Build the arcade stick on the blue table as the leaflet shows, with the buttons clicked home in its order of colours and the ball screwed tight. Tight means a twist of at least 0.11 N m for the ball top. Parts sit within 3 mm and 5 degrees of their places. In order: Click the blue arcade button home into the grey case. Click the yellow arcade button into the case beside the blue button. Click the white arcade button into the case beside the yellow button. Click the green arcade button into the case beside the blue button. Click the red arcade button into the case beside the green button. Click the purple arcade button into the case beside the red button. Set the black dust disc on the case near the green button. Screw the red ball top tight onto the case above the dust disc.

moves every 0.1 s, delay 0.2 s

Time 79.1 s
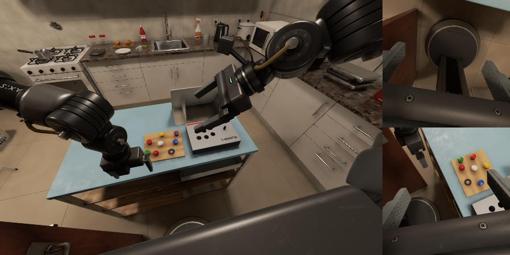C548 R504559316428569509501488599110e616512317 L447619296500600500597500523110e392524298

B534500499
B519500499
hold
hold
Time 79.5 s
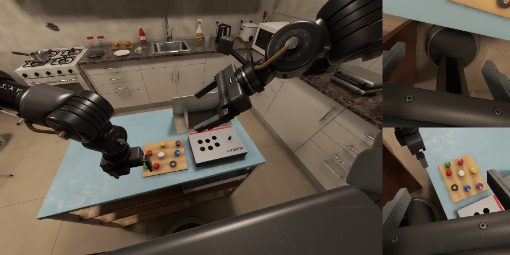C548 R504559316428569509501488599110e616512316 L447619296500600499597500523110e393524298

hold
hold
hold
hold
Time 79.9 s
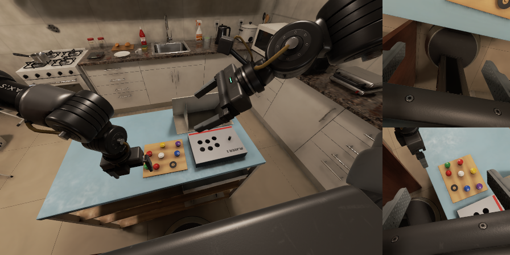C548 R504558316428568510501487599110e615512319 L447619297500600500597500523110e392525301

hold
hold
hold
hold
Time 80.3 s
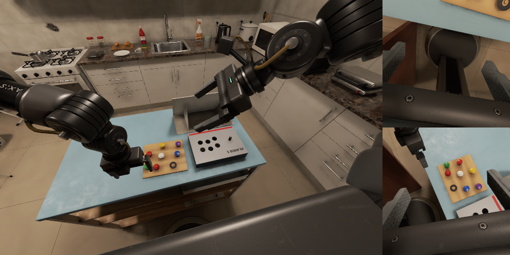C548 R504559316428568509501488599110e616512318 L447619297500600500597500523110e392524300

R502500514498505499500 L493498502500500503500
R504501529497510498500 L486495503500499505500
R507501541496514497500 L481492502500499507500e504480494
R509501547495517496500 L478491501500499509500e508475494
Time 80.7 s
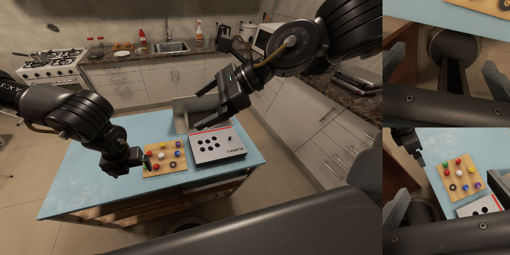C548 R505559323430570514510491599110e615513318 L444618297495600500597504523110e392523299

R510500551495519495500 L475488501500498510500e508473492
R511500553495520495500 L472485502501497511500e508471490
R510501553495520495500 L469483502501496512500e509470489
R510501552494520495500 L467481501501496512500e507473488
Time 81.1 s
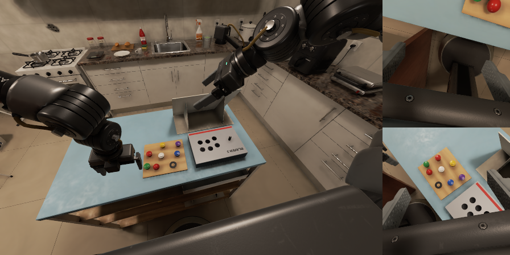C548 R508559342438575524532496595110e612511320 L434613298483599500595516526110e395512296

R510501553494520495500 L466478500500495513500e507473487
R510500552495520496500 L466476500501494513500e510470484
R511500552495520495500 L466474499501493513500e510470483
R512500552495520495500 L466472497501493512500e505475482
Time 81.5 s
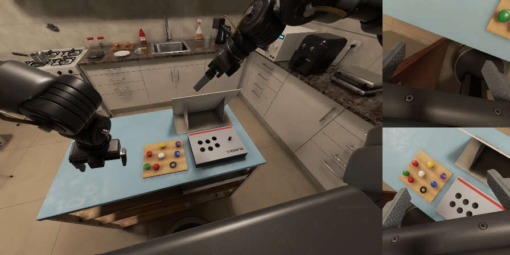C548 R512559363451581532556501583110e605509323 L421605298466594499589532532110e398500290

R511500552495520495500 L468471495501492512500e505476482
R510501552495520495500 L468472494502492511500e510473480
R510500552495520495500 L471472494502492510500e510474479
R510500551496520495500 L474472493502492509500
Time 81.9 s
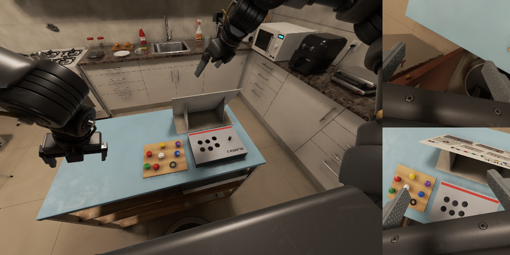C548 R517560384466587536577503564110e592506327 L408593296451587497578545542110e401490282

R511501550496520495500e446491507 L478475492502492508500
R510500549495519495500e438494506 L479476491502492508500e507483483
R508498540497515496500 L482480492502493506500e512481483
R505499529498511497500 L486483493501494505500e510485485
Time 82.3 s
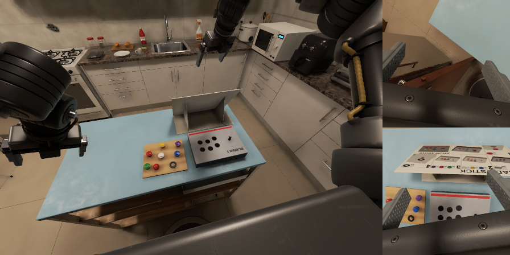C548 R521560405482592536591502541110e570503331 L398583293442581493567552552110e402482275

R504499516499507498500 L493490495
L499495498500499502500
hold
hold
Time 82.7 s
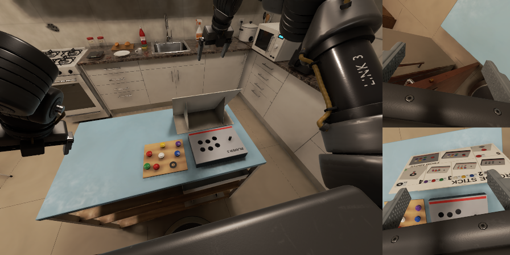C548 R523560412489593535595500531110e556506332 L394578291439579491562555556110e405478270

hold
R494510491501498500460
R487522482501497501460
R483532473502496501460 L500500499
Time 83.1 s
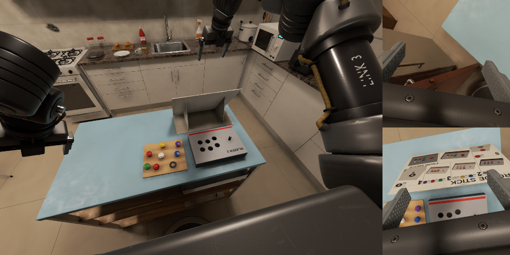C548 R522561411488593535595500532110e558506332 L394578291439578491562555556110e405478271

R480537468503495502460
R477541465503494502500
R476542464502494502500
R476542464502494502500e511515506
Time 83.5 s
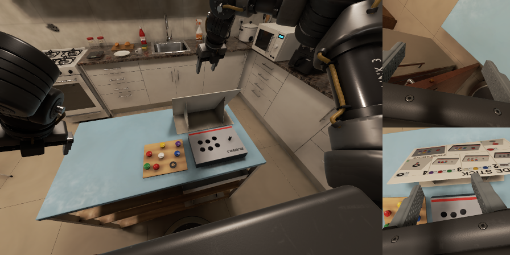C548 R514576399484591538593500538056e572511335 L394578291439578491562555556110e405478271

R476542464502494502500e506517507
R476542463501494502500e500519508
R477542464502494502500
R477542465502494501500
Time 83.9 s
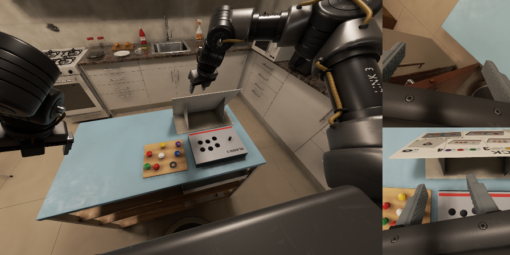C548 R504593385479589540589501545056e575518338 L394578291439578491562555556110e405478271

R477541465502494501500
R476541464502494501500
R476542464502495502500
R476542464502495502500
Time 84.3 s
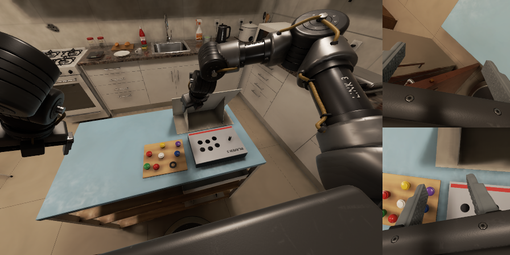C548 R495610370475588541585500552056e569527341 L394578291439578491562555556110e405478271

R478541464502494502500e474527506
R478542464502494501500e471527504
R478543466503494501500 L500500500
R481547472503494502500
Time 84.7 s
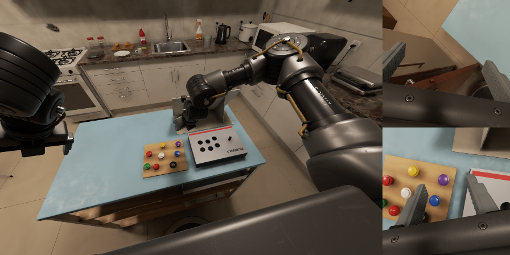C548 R486627355469586541581501559056e558538343 L394578291439578491562555556110e405478271

R486548479502494502500
R493542488502496501500
R497532495502497501500
R500517499501498501500
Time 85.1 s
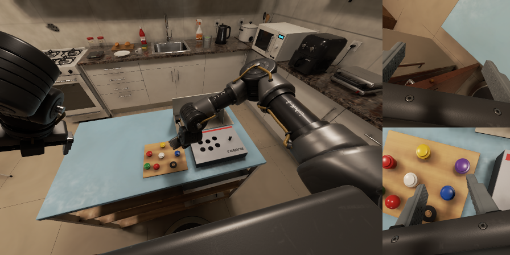C548 R480646346465584542576500564056e552555344 L394578291439578491562555556110e405478271

hold
R500500500
hold
hold
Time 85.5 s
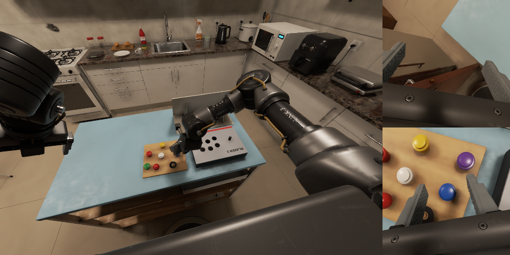C548 R479650346464583542575500566056e553560344 L394578291439578491562555556110e405478271

hold
R499512499500500500484e497507499
R498524497
R498529497
R499524499
